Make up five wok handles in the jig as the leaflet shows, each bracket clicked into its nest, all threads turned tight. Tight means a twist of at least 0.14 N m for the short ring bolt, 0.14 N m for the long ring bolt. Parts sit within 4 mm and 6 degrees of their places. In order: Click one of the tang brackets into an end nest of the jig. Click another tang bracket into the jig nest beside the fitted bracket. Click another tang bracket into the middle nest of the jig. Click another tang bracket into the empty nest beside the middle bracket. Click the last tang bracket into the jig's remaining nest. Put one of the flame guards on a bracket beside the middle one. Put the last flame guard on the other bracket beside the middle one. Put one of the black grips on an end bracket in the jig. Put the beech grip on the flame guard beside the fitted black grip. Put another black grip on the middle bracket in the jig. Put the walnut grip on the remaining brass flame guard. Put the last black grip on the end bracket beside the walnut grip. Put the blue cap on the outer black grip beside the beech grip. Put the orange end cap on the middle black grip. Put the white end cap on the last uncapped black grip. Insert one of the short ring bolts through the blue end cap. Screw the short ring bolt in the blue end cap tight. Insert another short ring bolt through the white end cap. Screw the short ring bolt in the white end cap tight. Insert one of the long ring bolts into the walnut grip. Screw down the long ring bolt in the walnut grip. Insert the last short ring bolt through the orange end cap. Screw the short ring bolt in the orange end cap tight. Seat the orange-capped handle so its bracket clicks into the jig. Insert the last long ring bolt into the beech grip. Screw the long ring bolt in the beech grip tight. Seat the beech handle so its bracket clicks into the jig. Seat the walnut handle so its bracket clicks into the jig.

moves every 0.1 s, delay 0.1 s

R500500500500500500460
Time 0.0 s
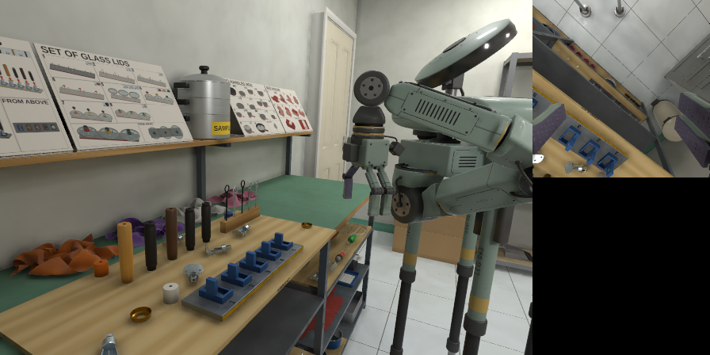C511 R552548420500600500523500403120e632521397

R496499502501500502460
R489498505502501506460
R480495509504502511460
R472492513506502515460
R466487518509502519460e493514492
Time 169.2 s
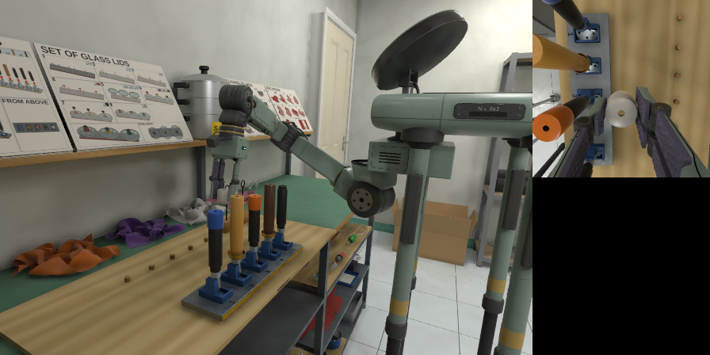C511 R476547458488598485421500562034e521519543

R531472537500536499500
R536478536501535499500
R543487533501534498500e539489521
R547497529500532497500e532500521
R548505525500528497500e534501520
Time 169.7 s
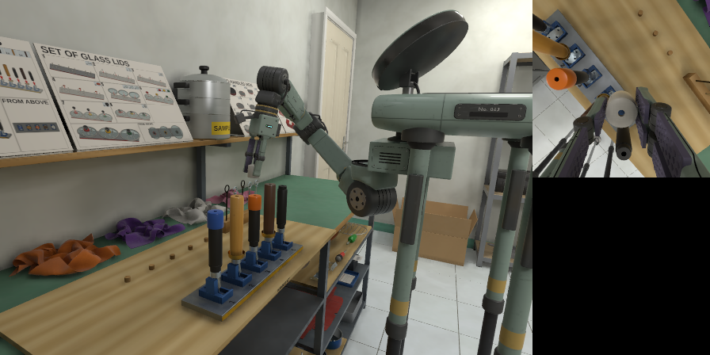C511 R495538475482598494469500595034e539512553

R545508520501523497500e536498516
R533510513501517498500
R520510508500511498500
R510508504
R504505502500501499500
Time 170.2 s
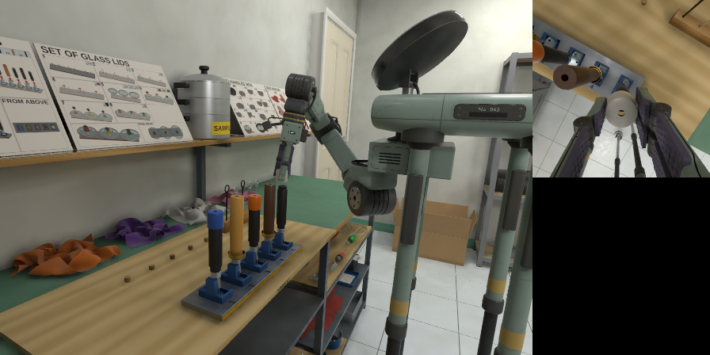C511 R513542483484599500502500600034e556513561

R501503500
R500502500
hold
hold
hold
R500505502494501500500
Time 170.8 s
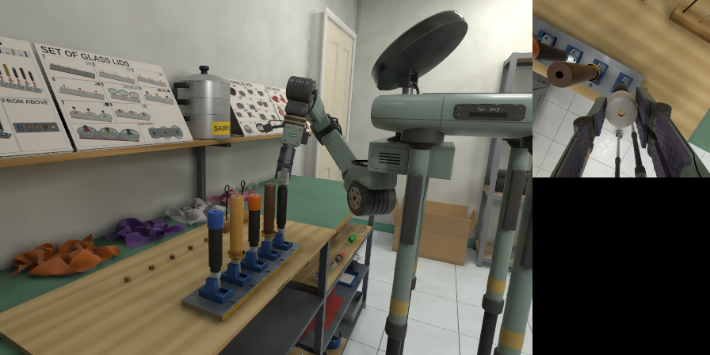C511 R513543483484599500502500600034e556513561

R500510504489501500500
R499510505486500500500
R500506504487499500500
R500503499493500500500
R500501495499500501500
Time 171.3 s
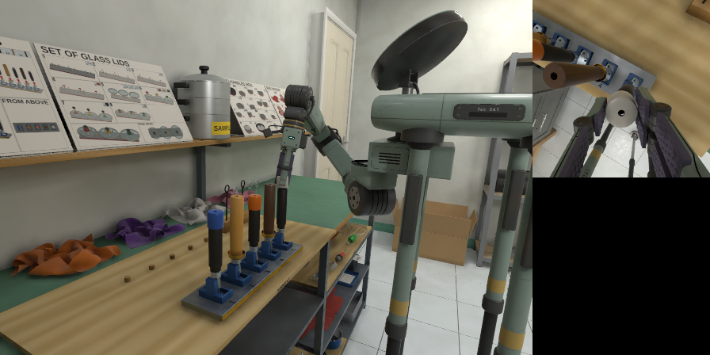C511 R513547485484597482502518598034e559526569

R500501494507500504500
R500501496511501505500
R500500497512500498500
R500501498510499490500
R500502500507500494500
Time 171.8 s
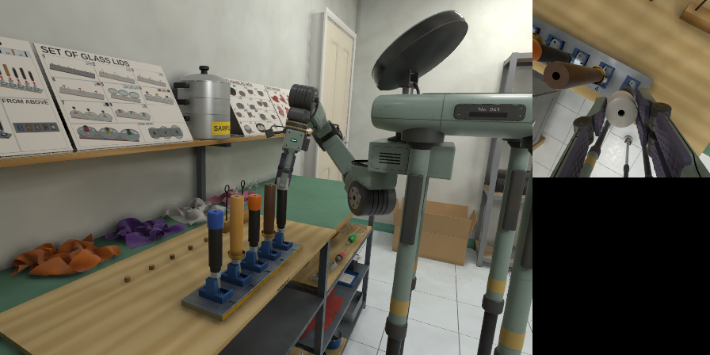C511 R513548483482598494502507600034e557518565

R500502502503500503500
R500501502501500505500
hold
hold
hold
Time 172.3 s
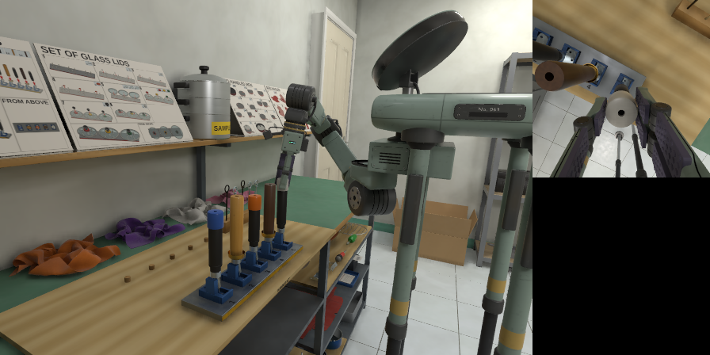C511 R513548483484599500502500600034e556514562

R501505500
R500511500
R500511500
R500508500
hold
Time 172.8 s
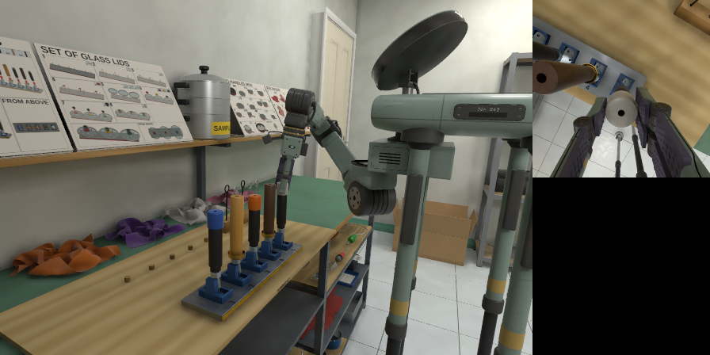C511 R513552483484599500502500600034e556515563

hold
hold
R500500500500500500512
hold
hold
hold
